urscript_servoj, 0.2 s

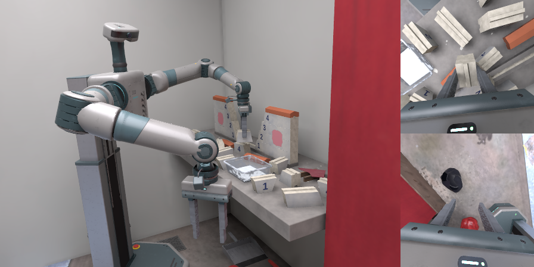R joints 108 73 -127 88 -84 71 113, 541 -609 99, 0 0 -100, -98 18 0, 67. L joints 107 51 -120 103 -83 71 57, 592 338 139, 0 -1 -100, -15 99 0, 49. Torso joints 724. Base. Camera 687 -1363 592, -19 95 -25, 98 18 -6
servoj([1.8836, 1.2773, -2.2079, 1.5361, -1.4701, 1.2380, 1.9676]) # right
rq_move(121) # right
servoj([1.8603, 0.8977, -2.1027, 1.8059, -1.4549, 1.2332, 0.9864]) # left
rq_move(157) # left
set_torso([0.724])
set_base([0.000, 0.000, 0.0000])

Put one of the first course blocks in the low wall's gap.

servoj([1.8892, 0.9808, -2.1413, 1.7378, -1.4364, 1.2405, 1.4198]) # left
rq_move(176) # left
set_base([0.000, 0.000, 0.0003])
